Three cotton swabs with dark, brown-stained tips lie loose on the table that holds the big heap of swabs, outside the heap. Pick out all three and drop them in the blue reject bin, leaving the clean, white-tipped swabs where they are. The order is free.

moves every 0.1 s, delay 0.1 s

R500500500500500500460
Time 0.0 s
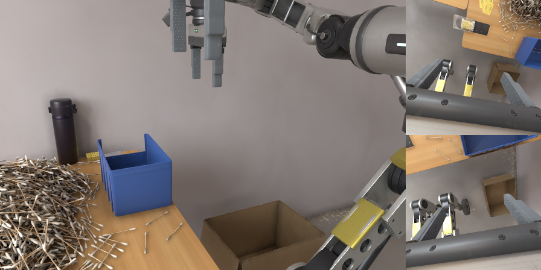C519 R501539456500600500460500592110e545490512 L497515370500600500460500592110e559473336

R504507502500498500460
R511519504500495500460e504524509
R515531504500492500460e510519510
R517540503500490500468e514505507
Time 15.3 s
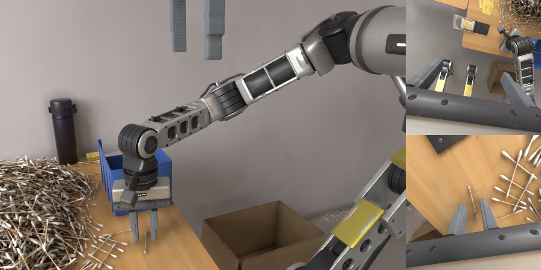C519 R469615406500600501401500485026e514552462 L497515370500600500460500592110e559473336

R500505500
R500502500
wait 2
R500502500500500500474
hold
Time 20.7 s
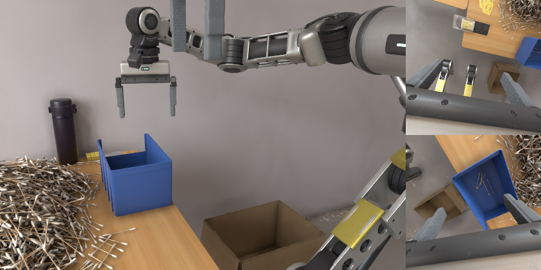C519 R465560454500600500401500485110e520527495 L497515370500600500460500592110e559473336

R499500501
hold
R500500500
hold
hold
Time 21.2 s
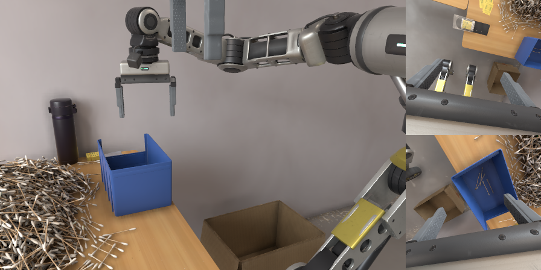C519 R465560454500600500401500485110e520527495 L497515370500600500460500592110e559473336

hold
hold
hold
hold
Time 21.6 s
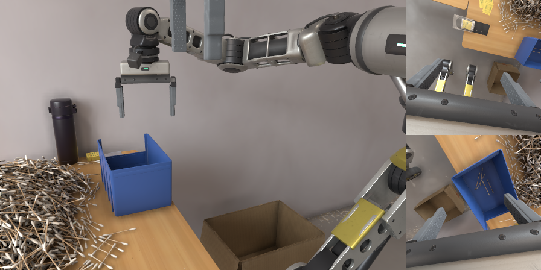C519 R465560454500600500401500485110e520527495 L497515370500600500460500592110e559473336

hold
hold
hold
hold
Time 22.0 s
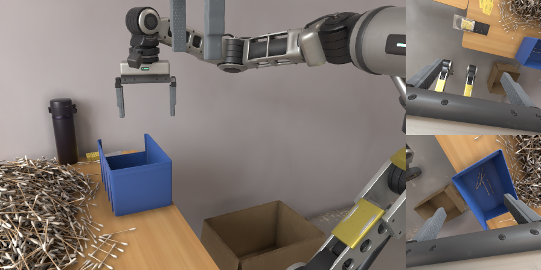C519 R465560454500600500401500485110e520527495 L497515370500600500460500592110e559473336

done
